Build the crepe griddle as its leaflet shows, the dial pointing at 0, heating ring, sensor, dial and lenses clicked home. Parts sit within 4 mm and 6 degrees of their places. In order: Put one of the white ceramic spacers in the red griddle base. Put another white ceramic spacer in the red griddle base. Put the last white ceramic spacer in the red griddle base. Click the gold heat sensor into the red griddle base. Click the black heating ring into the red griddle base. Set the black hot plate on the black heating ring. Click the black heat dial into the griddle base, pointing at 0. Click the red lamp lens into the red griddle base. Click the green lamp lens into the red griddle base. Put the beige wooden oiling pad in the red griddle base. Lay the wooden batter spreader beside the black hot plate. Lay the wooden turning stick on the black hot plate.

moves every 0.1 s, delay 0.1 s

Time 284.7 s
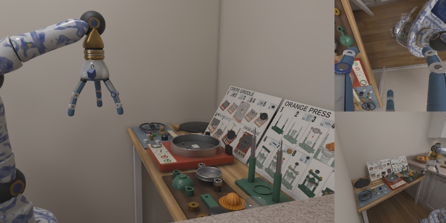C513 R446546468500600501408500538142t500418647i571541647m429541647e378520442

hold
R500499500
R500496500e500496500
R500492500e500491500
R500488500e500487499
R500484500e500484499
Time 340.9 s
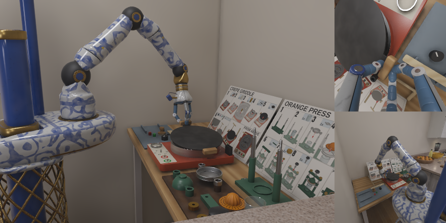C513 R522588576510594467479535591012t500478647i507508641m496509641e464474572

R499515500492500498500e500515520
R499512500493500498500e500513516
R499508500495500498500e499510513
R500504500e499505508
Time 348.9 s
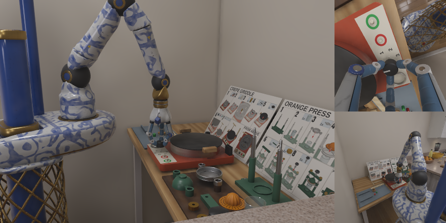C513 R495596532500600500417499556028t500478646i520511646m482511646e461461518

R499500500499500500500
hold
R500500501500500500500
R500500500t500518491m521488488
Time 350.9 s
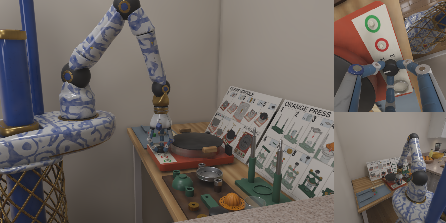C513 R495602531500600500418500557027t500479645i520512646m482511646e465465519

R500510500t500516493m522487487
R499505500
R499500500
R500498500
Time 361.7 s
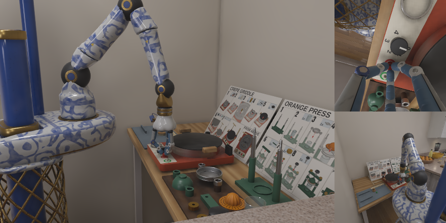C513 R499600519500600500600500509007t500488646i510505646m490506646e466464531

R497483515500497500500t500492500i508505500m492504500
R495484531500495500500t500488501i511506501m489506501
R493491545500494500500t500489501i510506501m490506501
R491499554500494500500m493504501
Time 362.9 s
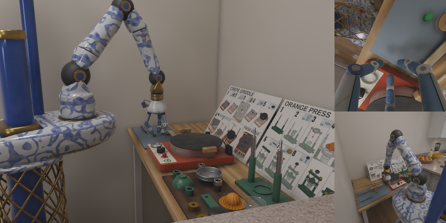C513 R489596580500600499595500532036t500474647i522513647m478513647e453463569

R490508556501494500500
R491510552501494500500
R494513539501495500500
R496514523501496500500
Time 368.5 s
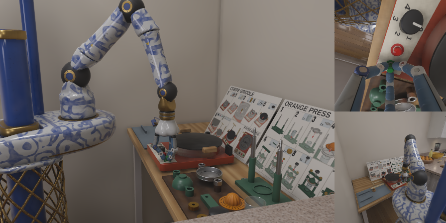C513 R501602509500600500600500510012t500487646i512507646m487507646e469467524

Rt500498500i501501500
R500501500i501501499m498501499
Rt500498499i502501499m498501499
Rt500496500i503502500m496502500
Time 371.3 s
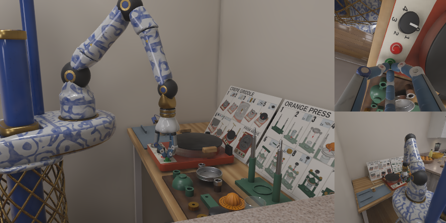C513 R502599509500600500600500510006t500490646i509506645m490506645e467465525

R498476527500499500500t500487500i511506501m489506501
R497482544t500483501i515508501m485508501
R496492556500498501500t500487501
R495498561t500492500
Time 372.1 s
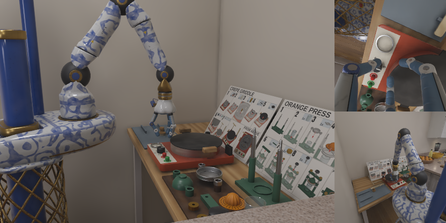C513 R499590551500600499599500513045t500469646i526516646m473516647e456458552

R496501562501499500500
R495501561501499500500
R495501561501498500500
R495501562
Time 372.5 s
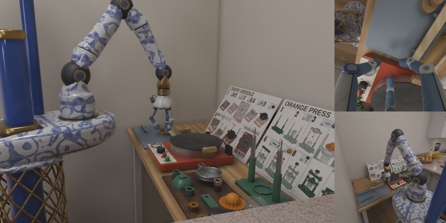C513 R497590575500600499599500514046t500469646i527516646m473516647e454460563

R495501561
R495504560501499499500
R496508556501498499500
R497514541
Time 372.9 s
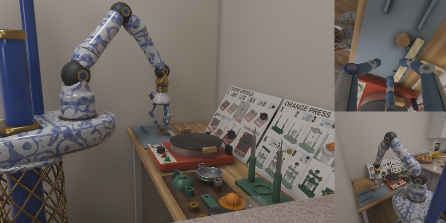C513 R495591603500600499599500516046t500469646i527516646m473516647e450466577

R498517523501499500500
R500511510
R500504502
hold
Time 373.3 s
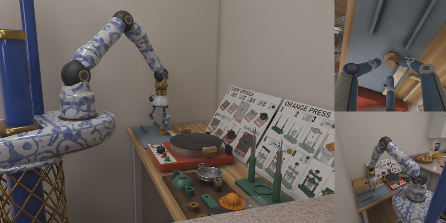C513 R494596615500600500598500518046t500469646i527516646m473516647e451472585

hold
R501510500t500502500i498499500m502498500
R502519500t500508500i493496500m507496500
R501514499t500511500i490494500m510494500
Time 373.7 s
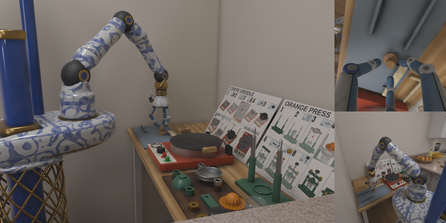C513 R494600615500600500598500518044t500470646i526515646m474515647e453475586

R500505499t500511500i490494500m510494500
Rt500508500m508496500
Rt500503499i495497498m505497498
Rt500506497i492495495m508495495
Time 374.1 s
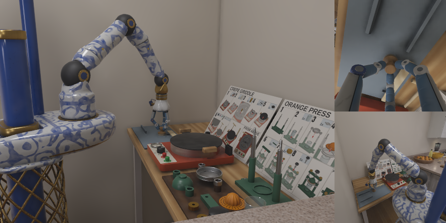C513 R494602615500600500598500518022t500481646i517510647m483510647e454476586

R500497500t500509495i488493493m512493493
R500488500t500509496m511494494
R500481497i490494495
R499480483499499500500
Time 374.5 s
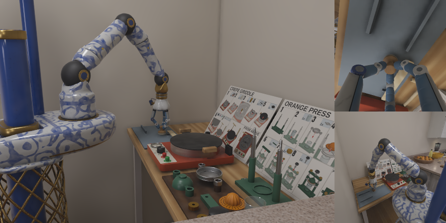C513 R495599615500600500598500518019t500482646i515509645m485509646e452473585

R498483468499498500500
R497488454500498500500m510494495
R495492444500498501500
R495493442500498501500
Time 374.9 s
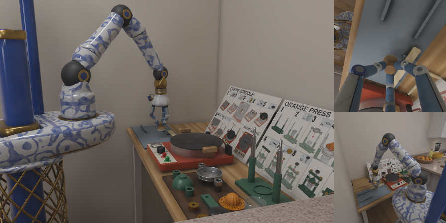C513 R494593602501600500598499520019t500483646i515509645m485509646e451466577

R496494441499498501500
R496495441499498501500
R496495442499498500500
R495496443499498500500
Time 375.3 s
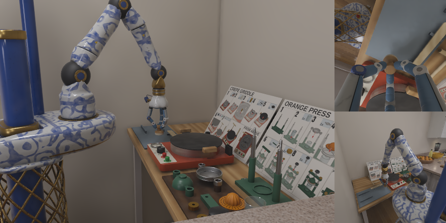C513 R492590576500600501597500523019t500483646i515509645m485509646e452458562

R495499446499498501500
R497504459
R498508474500499500500
R500506488500499500500
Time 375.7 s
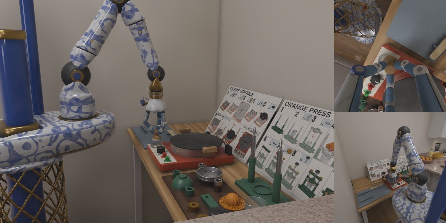C513 R489591553500600500597500526019t500483646i515509645m485509646e454456548

R500502496
R500500500499500500500
hold
hold
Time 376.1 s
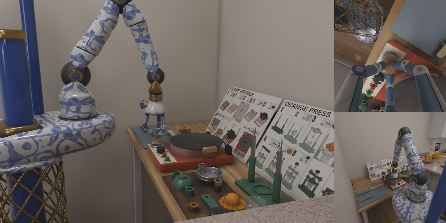C513 R489592550500600500596500527019t500483646i515509645m485509646e455456548

R500501500
R500503500
R500504500
R500505500
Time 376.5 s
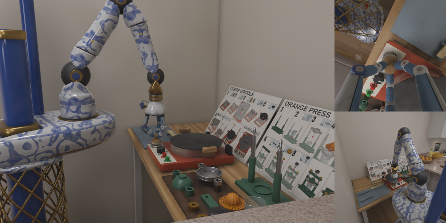C513 R489593551500600500596500527019t500483646i515509645m485509646e455457548

R499506500
R499506500
R500503500
hold
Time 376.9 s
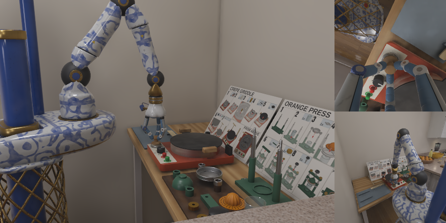C513 R489595551500600500596500527019t500483646i515509645m485509646e457458548

R500500500
hold
Rt500506498i493496497m507495497
R500500500t500502499i498498499m503498499
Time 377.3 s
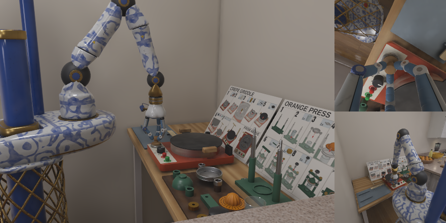C513 R489595551500600500596500527019t500483646i515509645m485509646e458458548

R500501500t500499500i501500500m499500500
Rt500499500i501501500m499501500
R500501500t500498500i501501500m498501500
R500499500t500498500i502501500m498501500
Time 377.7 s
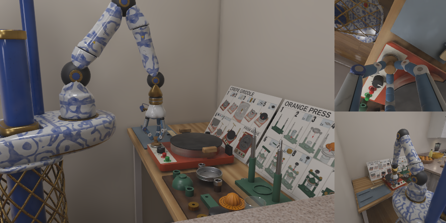C513 R489596551500600500596500527022t500481646i517509646m483509646e458458548

R500496500t500497500i503502500m497502500
R500489500t500497500
R501482501t500497500i503502500m498502500
R505474506m498501500
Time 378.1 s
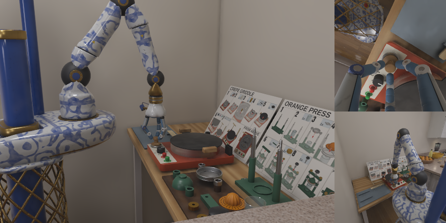C513 R489592551500600500596500527029t500477646i519511646m480511646e454456548

R512470513t500498500m498501500
R523479526i501500501
R532492537500499500500i501500501
R537502543
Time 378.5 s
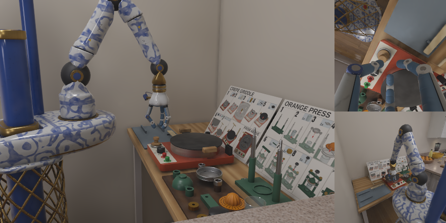C513 R495583557500600500596500527033t500475646i521512646m479512646e449453550

R537507543
R537509543
R537510543
R537510543
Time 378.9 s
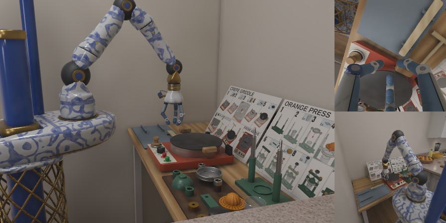C513 R513585578499600499596501527034t500475646i522512647m478512646e461466563

R537511543
R537514542
R535518541501499499500
R529527534
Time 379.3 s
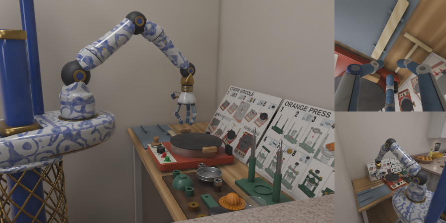C513 R529590597499600499596501527034t500475646i522512647m478512646e471482573

R522536525
R513535515
R506527506
R502515501
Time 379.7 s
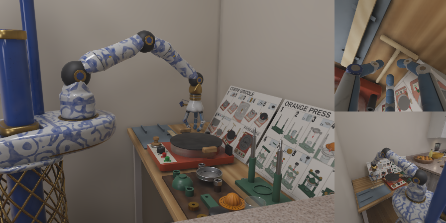C513 R537603606499600499596501528034t500475646i522512647m478512646e476495577

hold
hold
hold
R501508499
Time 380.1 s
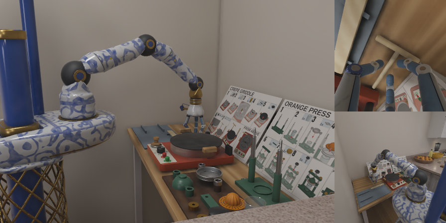C513 R538606606500600500596500528034t500475646i522512647m478512646e477498578

R503516499500501500500
R503513500
R501506500500501500500
R500502500
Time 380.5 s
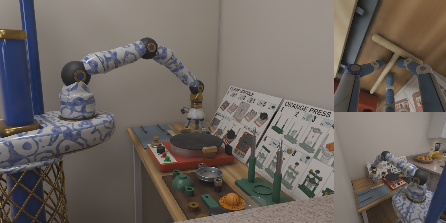C513 R539611606500600500596500527034t500475646i522512647m478512646e479502578

hold
hold
R500502499t500504500i495498500m504498500
R500503499t500510500i490495500m509495500
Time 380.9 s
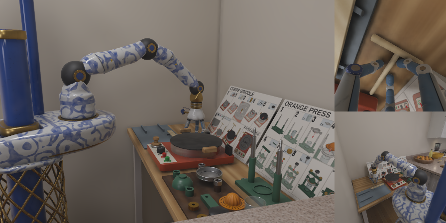C513 R539611606500600500596500527034t500475646i522512647m478512646e479502578

Rt500511500i490495500m510495500
Rt500501500i498499499m502499499
R499503499t500503498i494497497m506497497
Rt500506497i491494495m509494495
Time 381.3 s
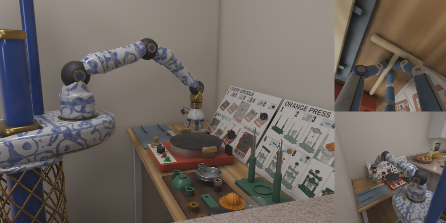C513 R539611606500600501596500527017t500484646i514509647m486509646e479502578

Rt500508497i489493495m511493495
hold
R501501500t500508497
R500499500i495495497
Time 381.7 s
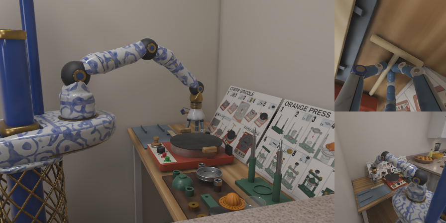C513 R539612606500600500596500527008t500484645i507507643m493507643e479502578

R500495500
R500490500501501499500
R500482499503507494500
R499476497506513489500
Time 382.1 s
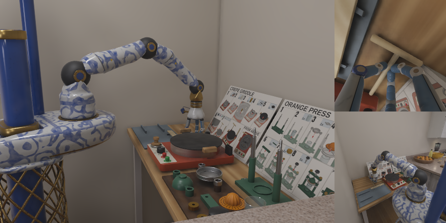C513 R539610606501600501597499526007t500484646i507506643m493506643e478500578

R499470494510517487500
R501468492513520486500
R502468488515521486500
R502470486516520486500
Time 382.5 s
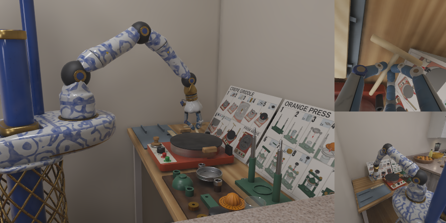C513 R540597604521597512598479500006t500484646i506506643m493506643e471482574

R503472483516519486500
R505473481516519486500
R506474479516519486500
R506476477516519485500
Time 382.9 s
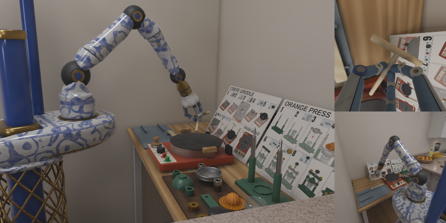C513 R542584597547585524586463464006t500484646i506506643m493506643e466469560

R507476476517518485500
R508476476519517485500
R508477477521516485500
R507479478523514486500
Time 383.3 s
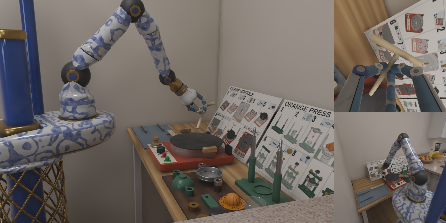C513 R546572585574562527558461429006t500484646i506506643m493506643e468465536

R507484480524512486500
R507489481524511486500
R506497485525510486500
R504504489524509486500
